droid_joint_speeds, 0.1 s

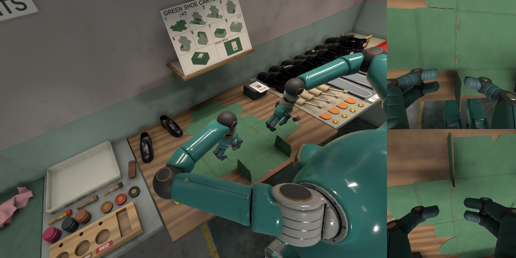R joints 93 65 -79 122 86 -73 -13, 415 -142 117, 10 10 -99, -1 99 10, 38, tips 0 -28 130, 12 27 131, -12 27 130. L joints 77 61 -60 121 -99 86 -15, 416 141 118, 10 -10 -99, -2 -99 10, 38, tips 0 28 130, 12 -27 131, -12 -27 130. Torso joints 465. Base. Camera -28 460 824, 67 -26 -70, -48 -87 -14

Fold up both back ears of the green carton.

[-0.13, -0.24, -0.02, -0.95, 0.14, 0.07, -0.77, 0.70, 0.000, 0.000, 0.000, 0.000, 0.000, 0.000, 0.000, 0.000, 0.000, 0.02, -0.23, -0.09, -0.93, 0.01, -0.11, -0.72, 0.70, 0.000, 0.000, 0.000, 0.000, 0.000, 0.000, 0.000, 0.000, 0.000, 0.016, 0.000, 0.000, 0.00]
